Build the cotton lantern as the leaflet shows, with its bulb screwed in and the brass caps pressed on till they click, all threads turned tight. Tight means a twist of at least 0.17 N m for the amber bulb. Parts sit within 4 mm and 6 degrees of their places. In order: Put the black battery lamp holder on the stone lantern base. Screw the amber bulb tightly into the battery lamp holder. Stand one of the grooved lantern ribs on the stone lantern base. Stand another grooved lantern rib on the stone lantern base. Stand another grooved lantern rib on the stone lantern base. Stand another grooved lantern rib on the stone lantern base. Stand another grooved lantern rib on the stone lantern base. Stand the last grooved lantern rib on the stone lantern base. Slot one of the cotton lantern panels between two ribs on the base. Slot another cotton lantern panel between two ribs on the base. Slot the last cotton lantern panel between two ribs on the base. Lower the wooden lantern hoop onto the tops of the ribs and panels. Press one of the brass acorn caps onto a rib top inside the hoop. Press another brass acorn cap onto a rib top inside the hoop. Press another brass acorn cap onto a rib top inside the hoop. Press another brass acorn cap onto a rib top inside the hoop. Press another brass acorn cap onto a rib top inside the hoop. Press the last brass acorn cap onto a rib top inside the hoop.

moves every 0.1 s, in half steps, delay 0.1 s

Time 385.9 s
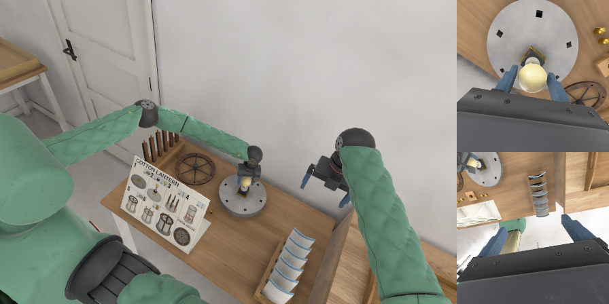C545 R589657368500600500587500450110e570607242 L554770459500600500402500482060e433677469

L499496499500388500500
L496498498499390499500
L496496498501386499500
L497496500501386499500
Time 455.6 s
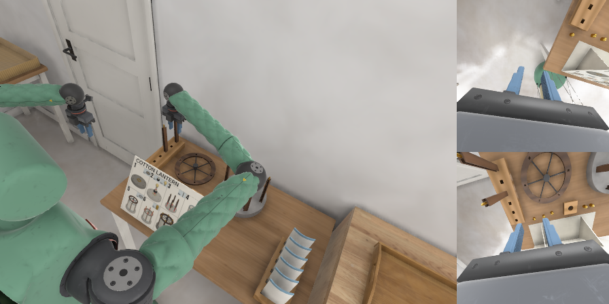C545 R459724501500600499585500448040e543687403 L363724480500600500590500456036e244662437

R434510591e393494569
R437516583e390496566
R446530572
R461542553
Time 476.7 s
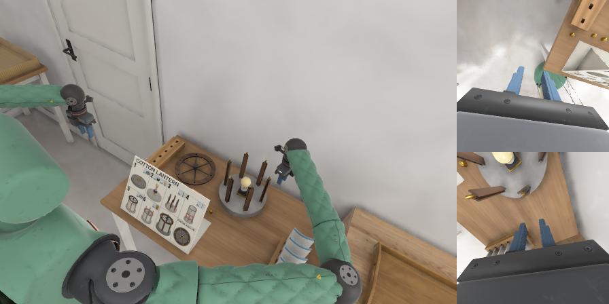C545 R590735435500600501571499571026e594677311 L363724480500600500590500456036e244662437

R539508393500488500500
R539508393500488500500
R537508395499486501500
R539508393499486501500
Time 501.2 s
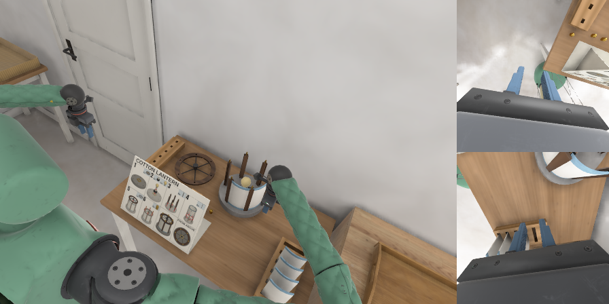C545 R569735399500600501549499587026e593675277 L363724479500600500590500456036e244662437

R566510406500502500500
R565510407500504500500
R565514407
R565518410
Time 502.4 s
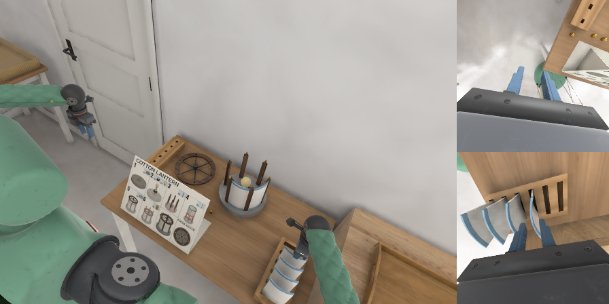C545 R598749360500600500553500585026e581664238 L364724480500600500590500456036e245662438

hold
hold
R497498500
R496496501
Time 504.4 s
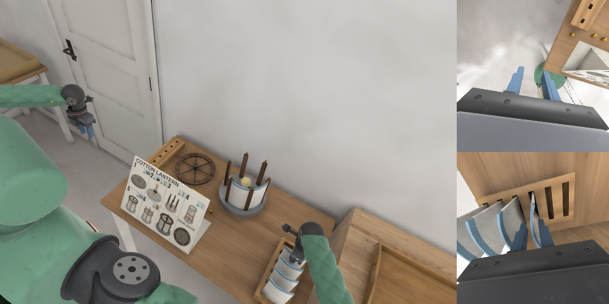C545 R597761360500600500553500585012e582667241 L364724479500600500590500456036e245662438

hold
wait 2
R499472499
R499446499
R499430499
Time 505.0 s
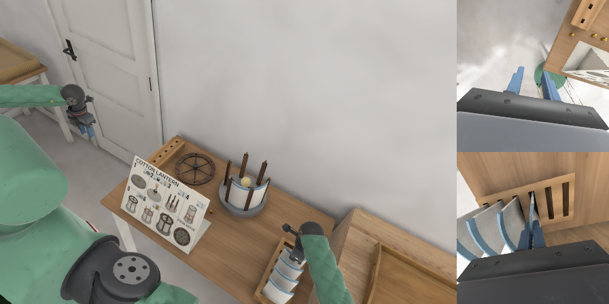C545 R597759361500600500553500585004e582666240 L364724479500600500590500456036e245662438

R496426501
R485414510500508500500
R470404527500518500500
R451408544500522500500
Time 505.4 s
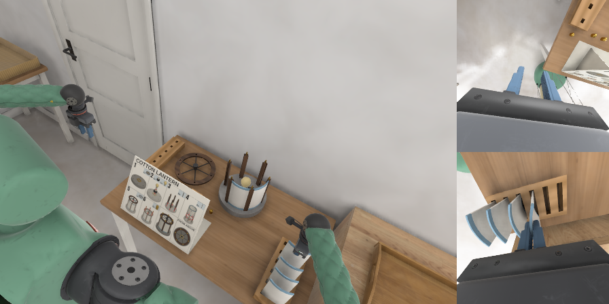C545 R595742362500600501556500583004e582664239 L364724479500600500590500456036e245662438

R437422556500522500500
R428432567500524500500e531516568
R424440571499524501500e534514577
R421444570500522500500
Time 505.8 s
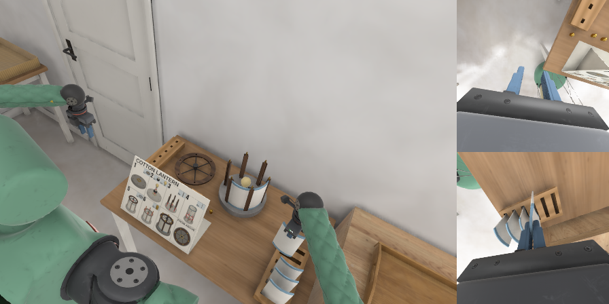C545 R583726374500600500569500573004e586666249 L364724479500600500590500456036e245662438

R419450572500522500500
R421452573500524500500
R426452576500524500500
R426452579500524500500
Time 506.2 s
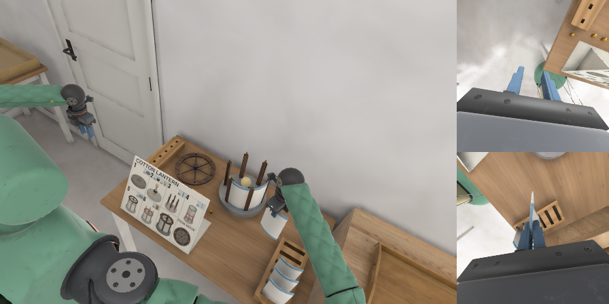C545 R569718387500600500578500562004e591668263 L364724479500600500590500456036e245662438

R430452584501522501500e521504620 L499498499
R434452585501522501500e515504626
R440450586500522500500e511502627
R443452586500524500500e505500626
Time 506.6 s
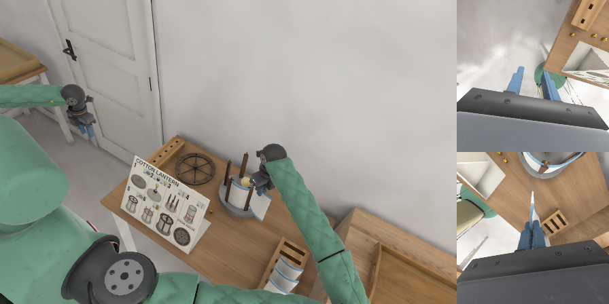C545 R553707407500600500588500547004e595670292 L364724480500600500590500456036e244662437

R447452588500524500500e500496626
R451452592501522501500e492494630
R455454594501522501500e487490627
R455456597500522500500
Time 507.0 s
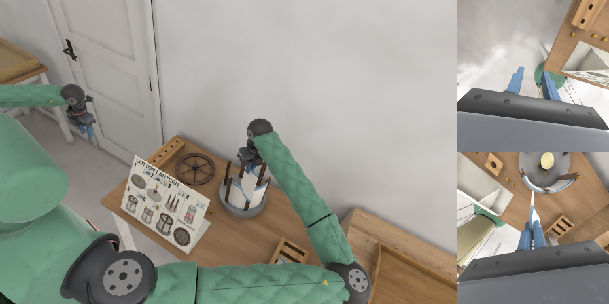C545 R543699423500600500594500533004e595668311 L363724480500600500590500456036e244662437

R456458595501522499500
R456470595501522499500e472484616 Le508502512
R458480594503522500500e471462606
R466504579501520501500e474470588
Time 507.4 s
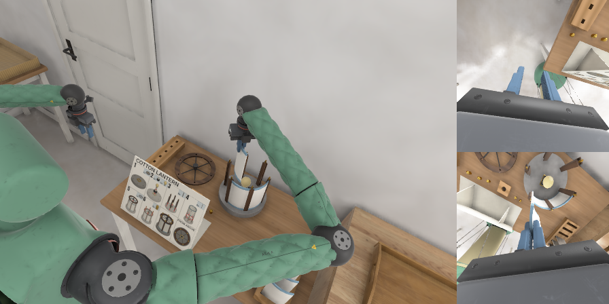C545 R534691444500600500598500518004e590665335 L363724480500600500590500456036e244662437

R475526557500518500500e479496564
R488544529500512500500e485520540
R498540510e495520515
R503522497503502500500e497514505 Le508498512
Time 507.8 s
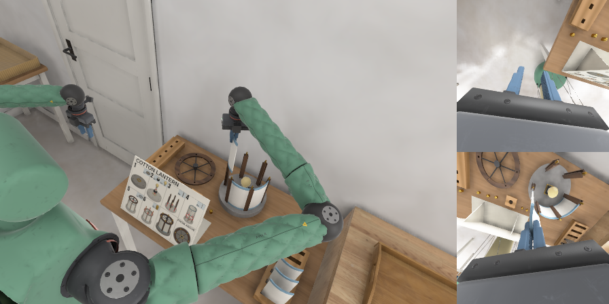C545 R528697458500600499600500505004e586663347 L363724480500600500590500456036e244663437

hold
R499496496
hold
hold
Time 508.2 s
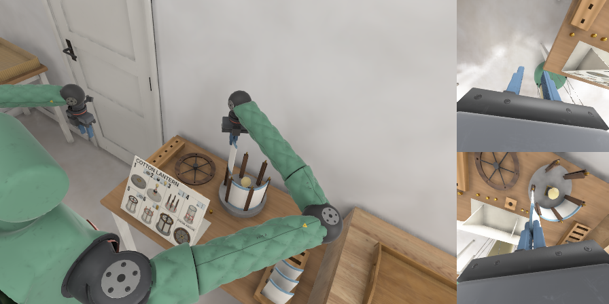C545 R528699457500600500600500504004e587663347 L363724479500600500590500456036e244662437

hold
R504498496
R506498495
hold
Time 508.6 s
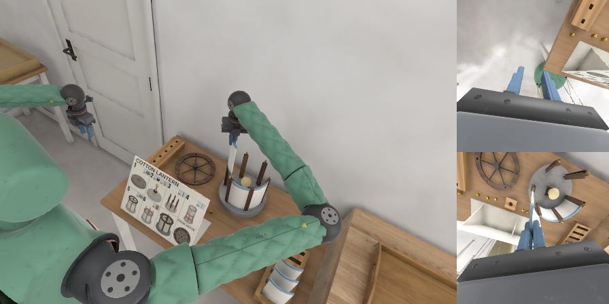C545 R528699458500600500600500505004e587664347 L363724480500600500590500456036e244662437

hold
hold
hold
R499502496
R499506496
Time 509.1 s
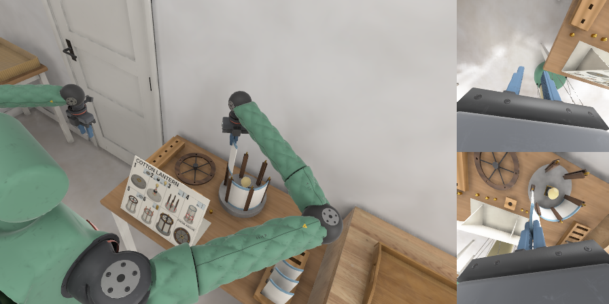C545 R529699457500600500600500505004e587664346 L363724480500600500590500456036e244662437

R500508494
R500508494
R502508496
R500508497
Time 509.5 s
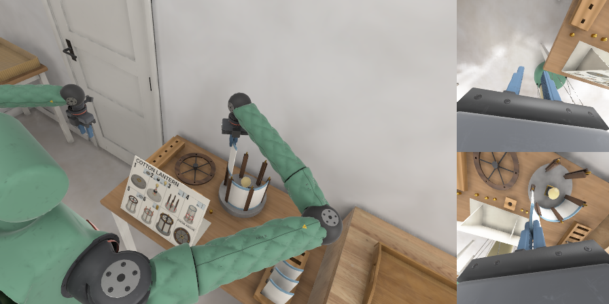C545 R528701457500600500600500505004e587665346 L363724480500600500590500456036e244662437

R500508497
R499508496
R500508497
R502508496
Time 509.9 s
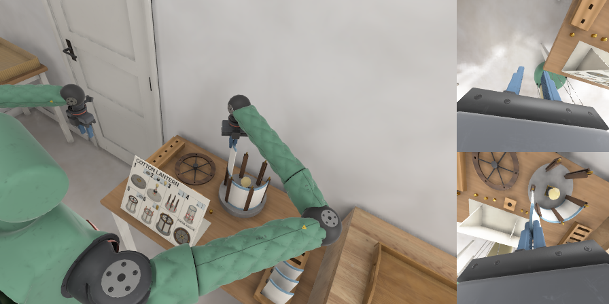C545 R528703457500600500600500505004e587666346 L363724480500600500590500456036e244662437

R502508496
R502508496
R500510497
R500510497
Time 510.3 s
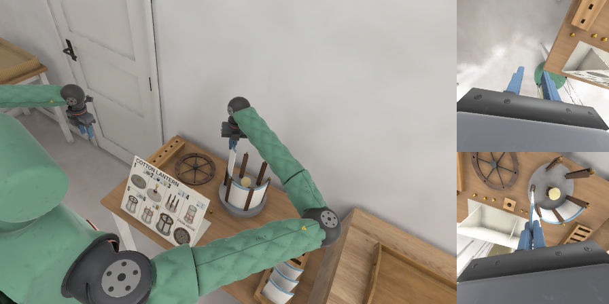C545 R529706457500600500600500505004e587667346 L363724480500600500590500456036e244662437

R500508497
R500508497
R500508497
R500508497
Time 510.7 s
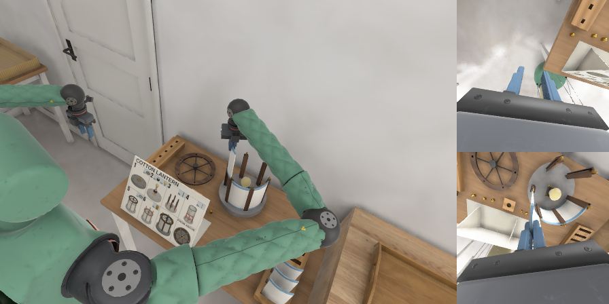C545 R528708457500600500600500505004e587668346 L363724480500600500590500456036e244662437

hold
hold
hold
R502534496
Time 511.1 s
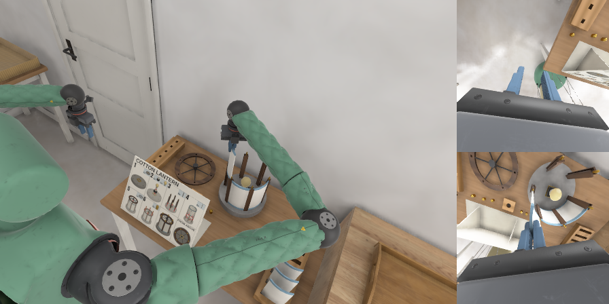C545 R528709457500600500600500505004e587669346 L363724480500600500590500456036e244662437

R502572496e497532503
R502600496e494546505
R501604499e493548507
R500612497e493552504
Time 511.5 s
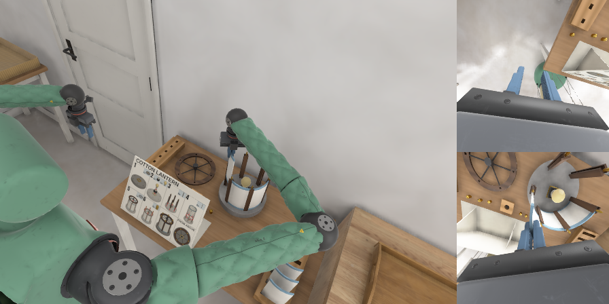C545 R528721457500600500600500505004e587674345 L363724480500600500590500456036e244662437

R500606497
R500596494
R500578497
R500560497
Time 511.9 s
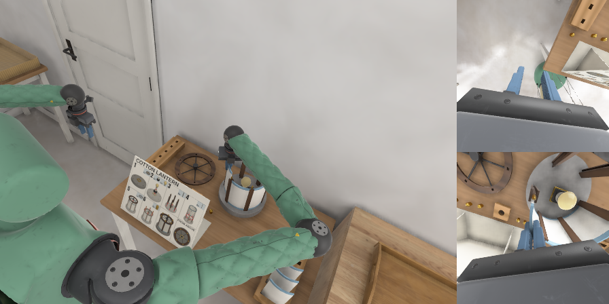C545 R529746457500600500600500505004e585686344 L363724480500600500590500456036e244662437

R500538497500500500518
R502518496
hold
hold
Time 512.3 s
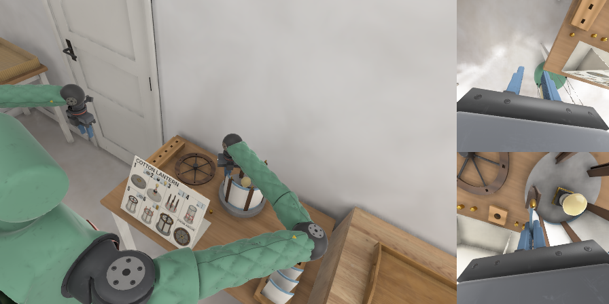C545 R528753457500600500600500505013e585688344 L363724480500600500590500456036e244662437

R500490497
R500464497e499484511
R502432496500498500503e504468507
R506408486500492500500e507460499
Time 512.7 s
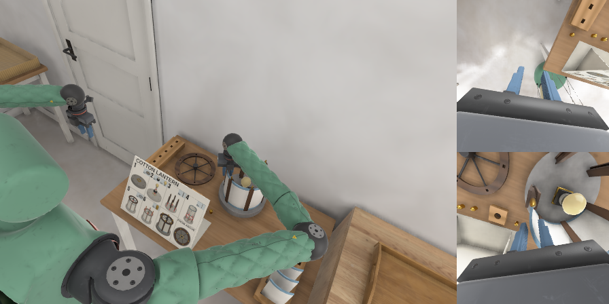C545 R528751457500600500600500504022e585687344 L363724480500600500590500456036e244662437

R513404472500484500500e512458484
R530426446500480500500
R546456422500478500500
R555484405500478500500
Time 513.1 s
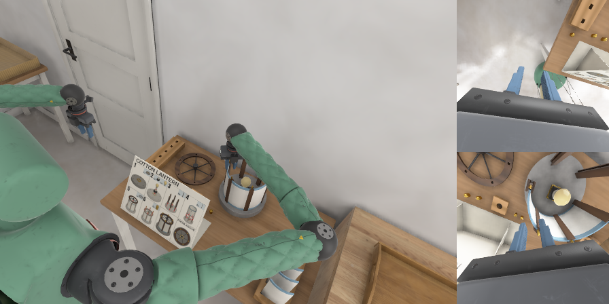C545 R533733450500600500599500516025e590678333 L363724480500600500590500456036e244662437

R557498401500478500500
R557506401499476501500
R555506400499476501500e515492396
R555508400500478500500e510486394
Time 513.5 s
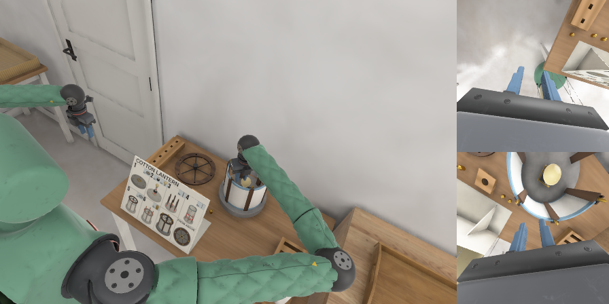C545 R543732433500600500595500530025e593677317 L363724479500600500590500456036e244662437

R557506401500478500500
R557506401500476500500
R558506400500476500500
R557506401500478500500
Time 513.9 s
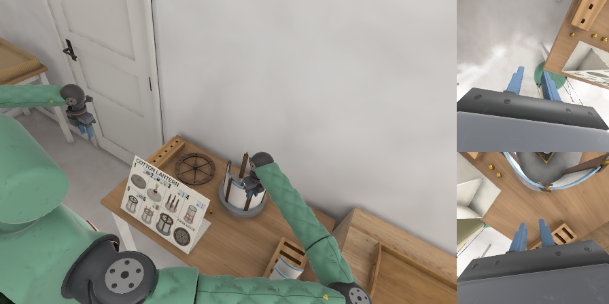C545 R554734413500600500589500545025e595674292 L363724480500600500590500456036e244663437

R557506401500478500500
R555506400500476500500
R554504404499476499500
R554504401499478499500
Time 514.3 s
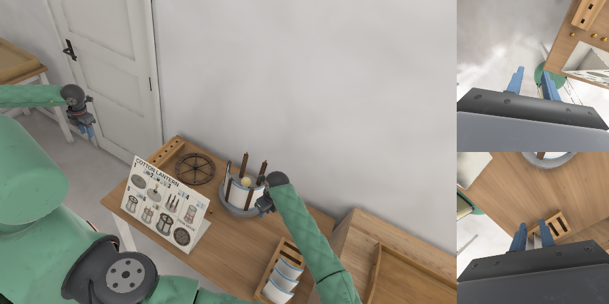C545 R567736390500600501579500561025e591670263 L363724479500600500590500456036e244663437

R554506401499478501500
R555506403499478501500
R555506403500476500500
R555508403500476500500
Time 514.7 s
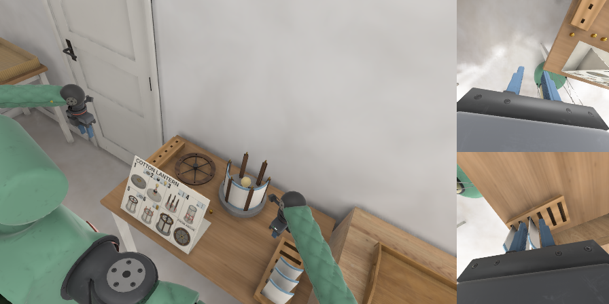C545 R579738370500600500568500573025e583665242 L363724479500600500590500456036e244663437

R552512405500478500500
R546524419500480500500
R535538437499482499500
R518542466499488499500
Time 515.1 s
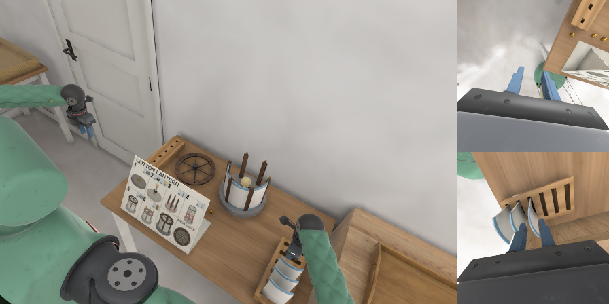C545 R589741354499600500557500582025e577661230 L364724479500600500590500456036e245663438

R505536488
R499520499500498500500
R497506500
hold
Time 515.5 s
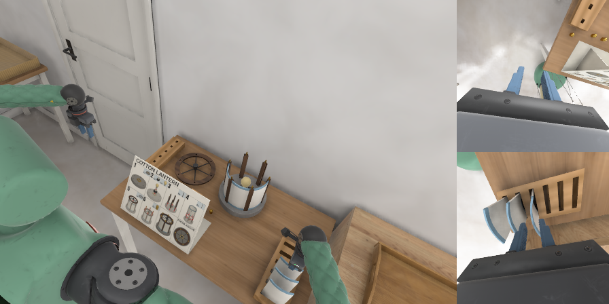C545 R591749350500600500552500585025e576661229 L364724480500600500590500456036e245663438

hold
hold
hold
R496498501
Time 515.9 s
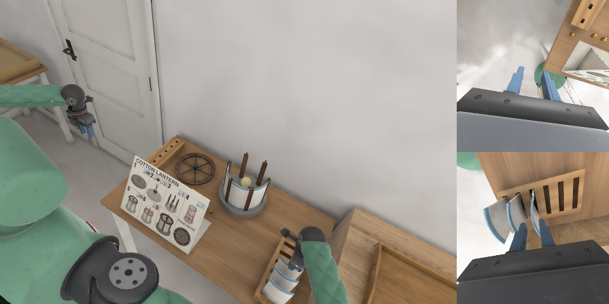C545 R591749349500600500552500585025e576661228 L364724479500600500590500456036e245663438

hold
hold
hold
R497526500
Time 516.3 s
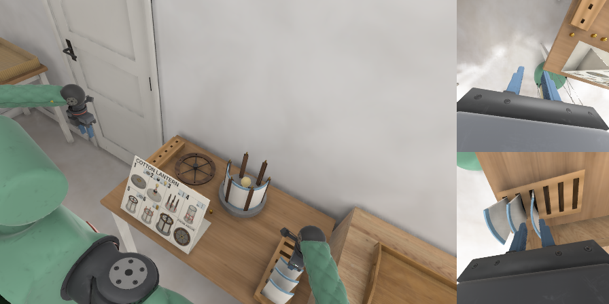C545 R591749350500600500552500585025e576661229 L364724480500600500590500456036e245663438

R497554500
R499558499
R499542499501502499500
R497522500
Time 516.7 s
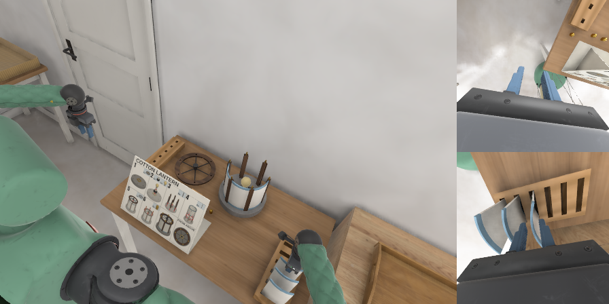C545 R591757350500600500552501585025e578662231 L364724479500600500590500456036e245663438

hold
hold
R499496499500500500481
R499498499
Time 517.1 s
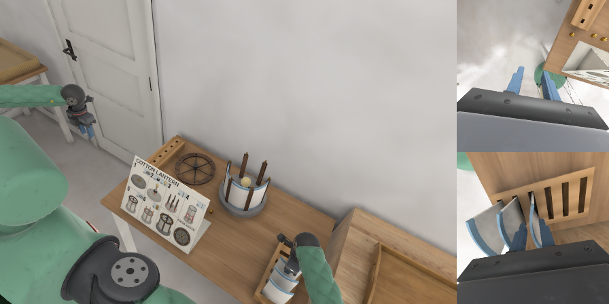C545 R590760350500600500553500585025e578662232 L364724479500600500590500456036e245663438

hold
hold
R499496499500500500497
hold
